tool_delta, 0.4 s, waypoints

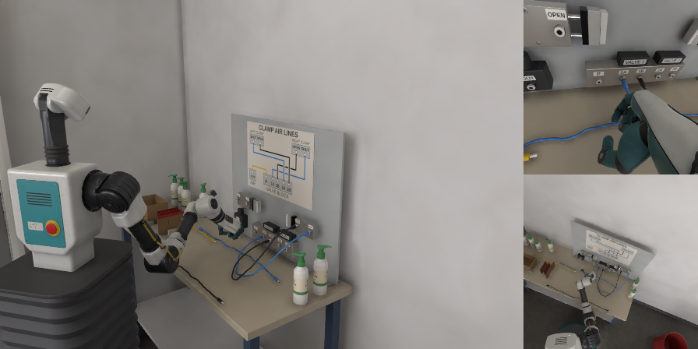R -139 725 1703, -12 89 44, 99 9 9, 13, tips 17 27 106, 17 67 107, 7 43 74, -10 41 66, -21 39 59. Base. Camera 809, 0 26 97, 100 0 0

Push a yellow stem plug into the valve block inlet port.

R594425592514491448499i500500500m500501500r500500500l499500499 B500500500
